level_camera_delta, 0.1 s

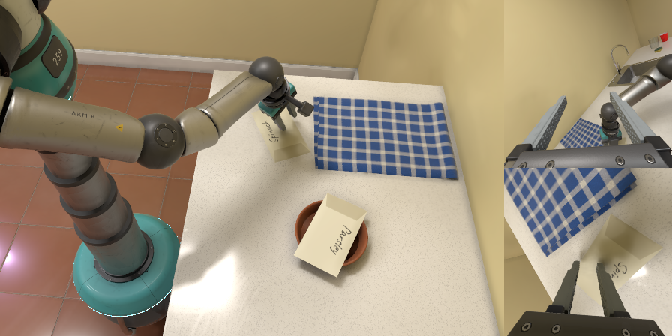R 97 800 688, 27 92 29, -63 40 -67, 31. L -43 435 735, 65 7 -76, -72 39 -57, 80. Camera 829, 1 83 56, 100 -1 0

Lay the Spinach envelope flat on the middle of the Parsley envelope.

R500506500 L500500500
